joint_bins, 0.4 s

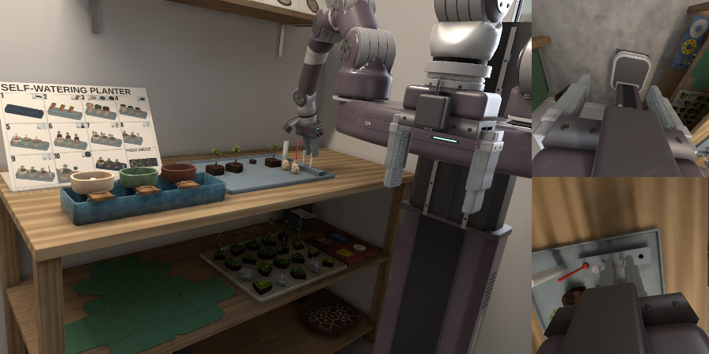R joints 119 51 34 64 -45 27 101, -244 -586 84, -37 -1 -93, 0 100 -1, 18. L joints -4 10 27 112 0 30 4, 377 167 252, 0 0 -100, 0 -100 0, 94. Torso joints 846. Base. Camera 850 383 380, -65 -71 -27, -76 65 10

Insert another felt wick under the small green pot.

128 128 128 128 128 128 128 33 128 128 128 128 128 128 128 255 128 128 128 128
